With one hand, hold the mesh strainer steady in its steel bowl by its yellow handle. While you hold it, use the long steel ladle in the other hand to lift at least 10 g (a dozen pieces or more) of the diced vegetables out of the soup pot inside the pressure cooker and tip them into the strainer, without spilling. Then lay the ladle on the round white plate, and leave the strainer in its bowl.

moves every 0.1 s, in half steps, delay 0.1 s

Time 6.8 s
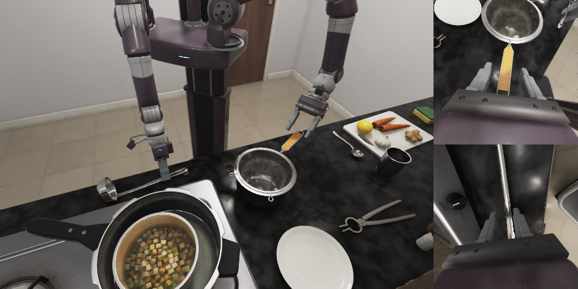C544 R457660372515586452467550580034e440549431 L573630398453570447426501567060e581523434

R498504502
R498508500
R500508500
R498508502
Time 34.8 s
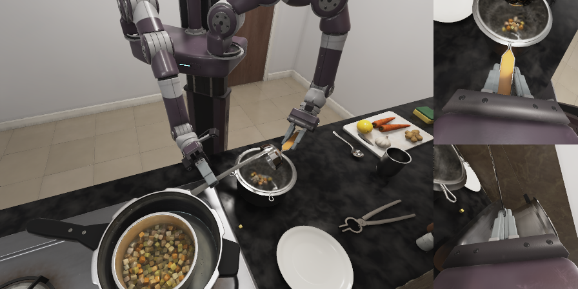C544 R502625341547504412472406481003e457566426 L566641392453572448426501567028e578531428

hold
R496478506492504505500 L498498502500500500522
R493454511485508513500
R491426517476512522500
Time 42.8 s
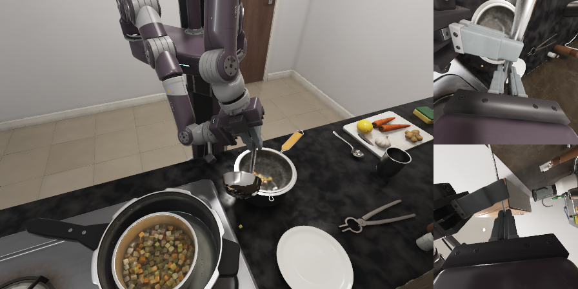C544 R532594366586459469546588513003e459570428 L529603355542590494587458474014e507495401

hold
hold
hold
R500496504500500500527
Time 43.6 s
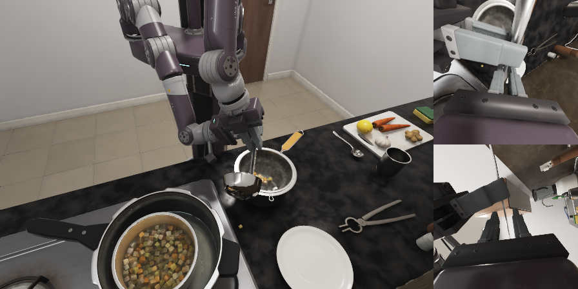C544 R533594366586459469546588514030e459570428 L529603355542590494587458475014e507495400

R496498504
R489504507
R475512512
R453520520 L500496502
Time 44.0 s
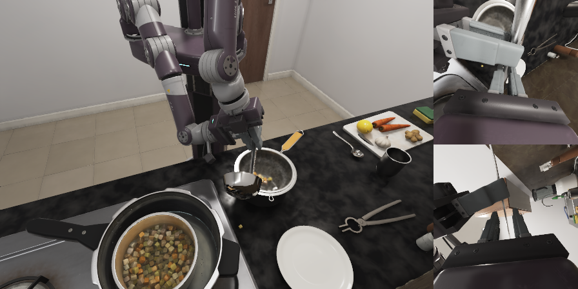C544 R531595367586459469546588514030e458569428 L529603355542590494587458475014e507495401

R434522525500502502500 L502496500
R422522528505506512500 L508496495496502504500
R416522529512512523500 L519498488493504509500
R412518531516516529500e456410497 L538498479489506513500e516498503
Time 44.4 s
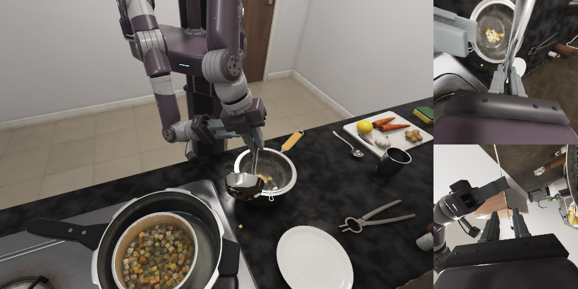C544 R516600371587466464541590515030e452565427 L530603354540591493588459474014e508495401

R406512533518516531500 L556498470485508519500
R402508536518516531500 L571498460482510523500
R404506536516514529500 L579498456478512526500
R408502533514514525500 L581498454478512528500
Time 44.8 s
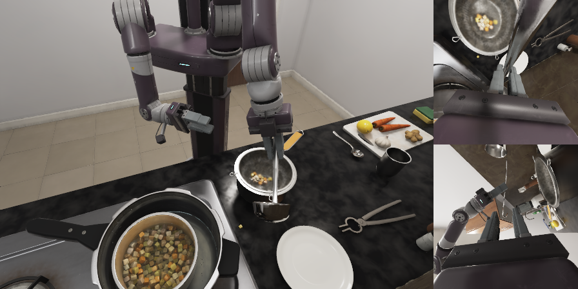C544 R496603378586493450522595524030e442545428 L543604346525595481591471472015e518494400

R418500528512512521500 L581500458480512524500
R424498528512510521500 L579506460480510522500
R420496528514510521500 L577526464479510520500
R412494533514512521500 L576550468479510520500
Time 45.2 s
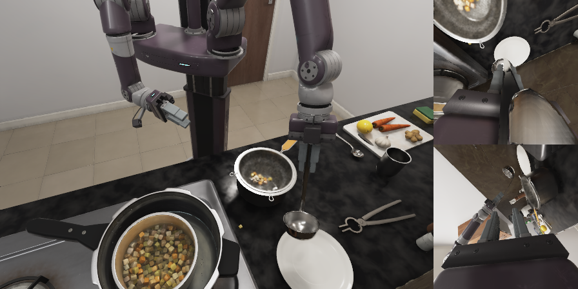C544 R478604384581512442508595532030e431531432 L559606336504594467593484468014e534498398

R416492531512512521500 L570566472481508519500
R428490528510510519500 L562574477483506517500
R449492520507506513500 L549578484485506515500
R471494512505502508500 L539578489485506513500
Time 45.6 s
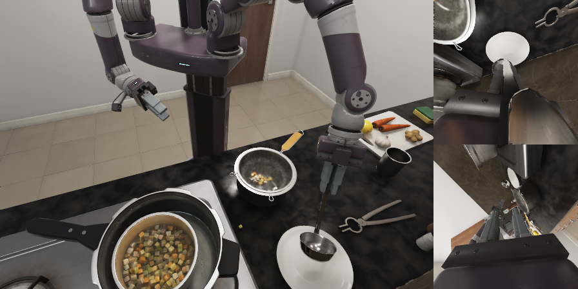C544 R462602390573528437498592539030e420519438 L574621330488589457593494463014e550516395

R486496505 L530572494487506511500
R494498502 L520564498491504511500
L512546501494502506500
L506530502494500504500
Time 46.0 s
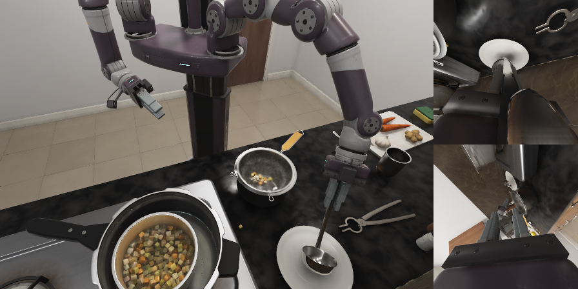C544 R459602391572531437496591540030e418517440 L580636329479585451591500460014e560536394

L500514502496500502500
hold
R498498504500502500500 L498498504
hold
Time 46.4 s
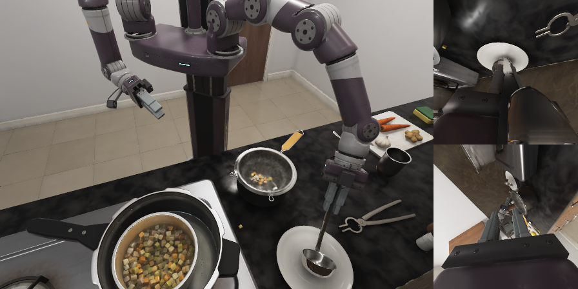C544 R459602391572531437496591540030e418517440 L580639328478583450591500460014e561541394

hold
hold
L498502504
R498498502 L498506502
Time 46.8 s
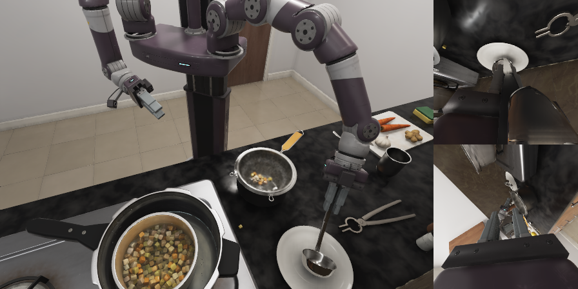C544 R459602391571531437497591541030e418517440 L580639328477583450591500459014e561541394

L496510502
L496510502
L498510502
L498508502
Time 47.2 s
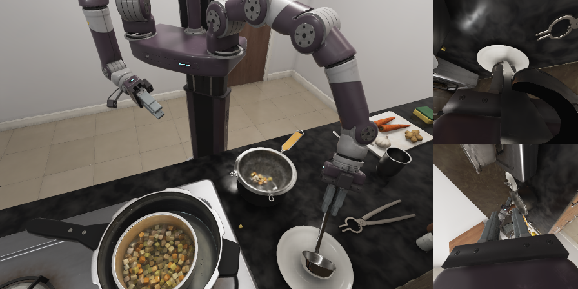C544 R459602391571531437497591541030e418517440 L580642329477583450591500459014e561543394

L498508502
L498510502
L498510502
Re502500502 L498508502e506506496
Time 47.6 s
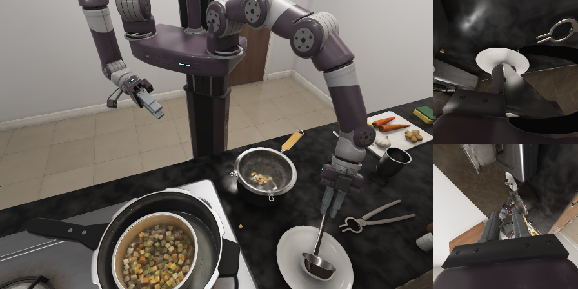C544 R459602391571531437497591541030e418517440 L580645328477584450591500459014e562545394

L498508502
L498508504
L498508504
L498508502
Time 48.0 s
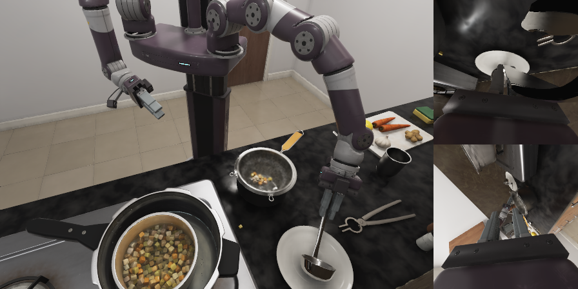C544 R459602391571531437497591541030e418517440 L580647328477584450591500459014e562547393

L498508502
L498508502
L498510502
L498508502
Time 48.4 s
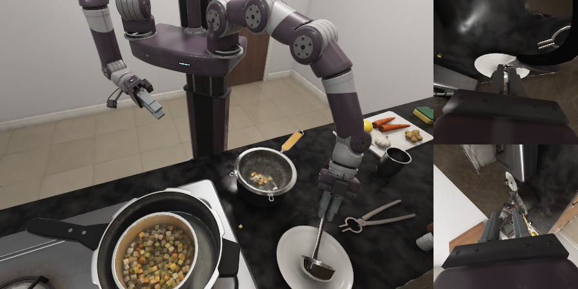C544 R459602391571531437497591541030e418517440 L580649328477584450591500459014e562549393

L498508502
L498510502
L498510502
L498508502
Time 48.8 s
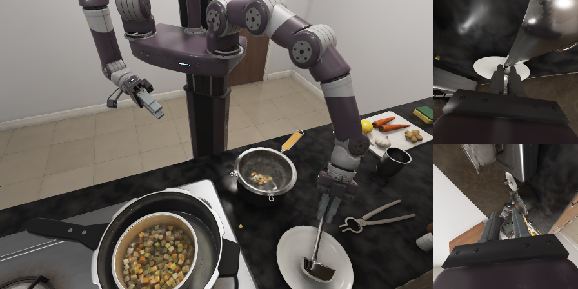C544 R459602391571531437497591541030e418517440 L580652328477584450591500459014e562552393

L498508502
L498508502
L498508504
L498510504
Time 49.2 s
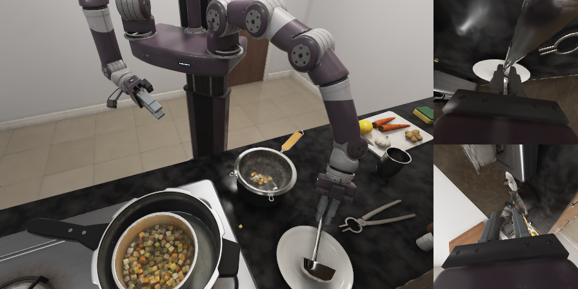C544 R459602391571531437497591541030e418517440 L579654328477584450591500459014e562554393

L498510502
L498508502
L498508502
L498508502
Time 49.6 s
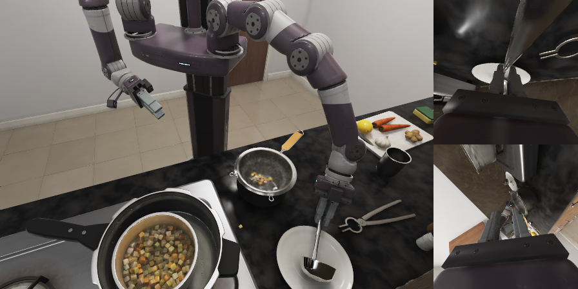C544 R459602391571531437497591541030e418517440 L579657328477584450591500459014e562557393

L498508502
L498508502
L498508502
L498506502
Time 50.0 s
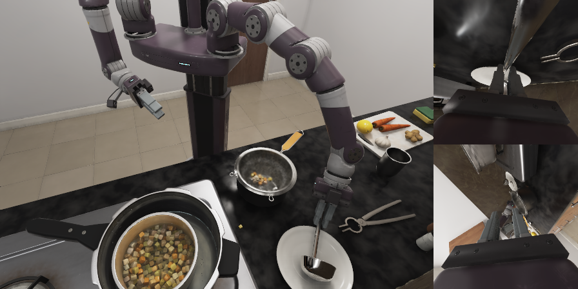C544 R459602391571531437497591541030e418517440 L579659328477584450591500459014e562559393

hold
hold
hold
L498500504500500500516
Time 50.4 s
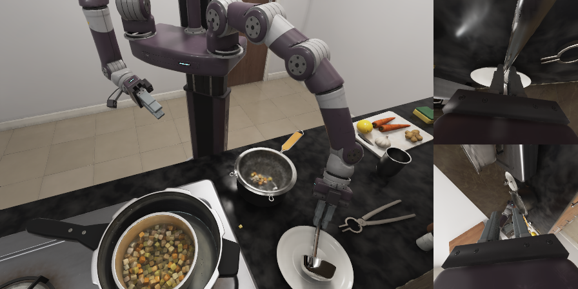C544 R459602391571531437497591541030e418517440 L579660328478583450591500459014e562560393

hold
L498498502
hold
hold
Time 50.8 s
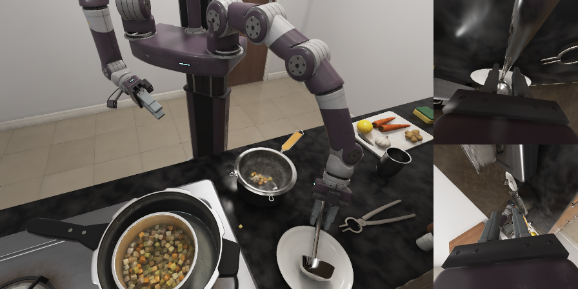C544 R459602391571531437497591541030e418517440 L579660328478584450591500459030e562560393

hold
hold
hold
L500496502
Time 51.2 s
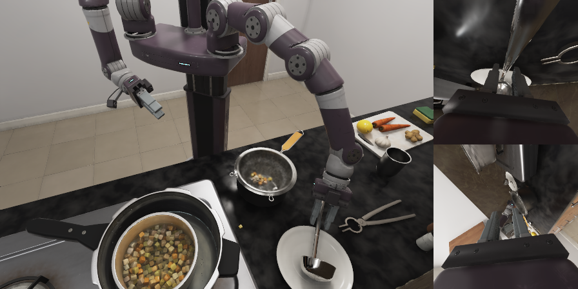C544 R459602391571531437497591541030e418517440 L579660328478584450591500459030e562560393

L500496500
hold
hold
L498498504
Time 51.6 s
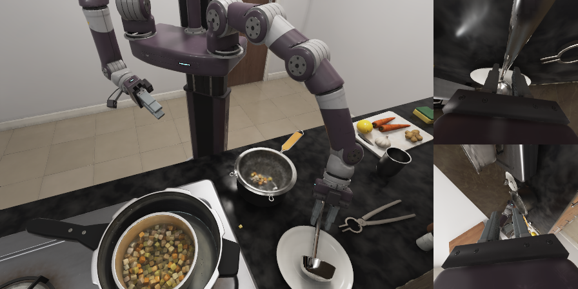C544 R459602391571531437497591541030e418517440 L579660328478584450591500459030e562560393

L498496504
L501488508
L505478514
L508462519
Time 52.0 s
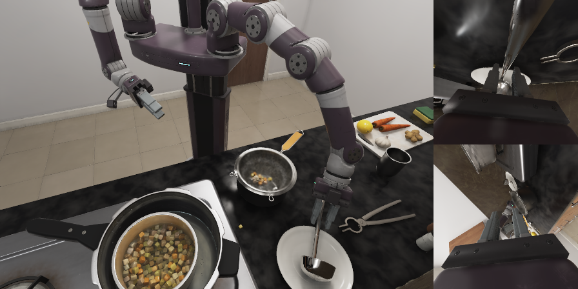C544 R459602391571531437497591541030e418517440 L580659328478584450591500459030e562559393

L506448524502498500500
L495434518512490503500
L481430512527478506500
L464438505541462507500
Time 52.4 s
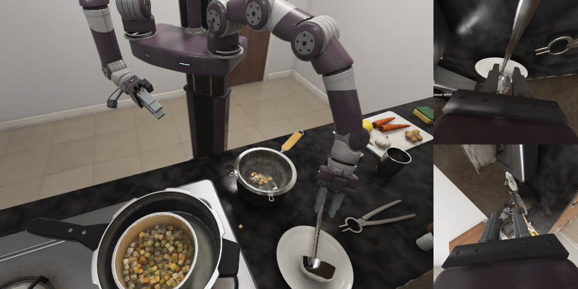C544 R459602391571531437497591540030e418517440 L580648332479586453594503465030e562547394

L452450502547450508500
L446458498543442511500
L439464495537436511500
L433468491531432510500
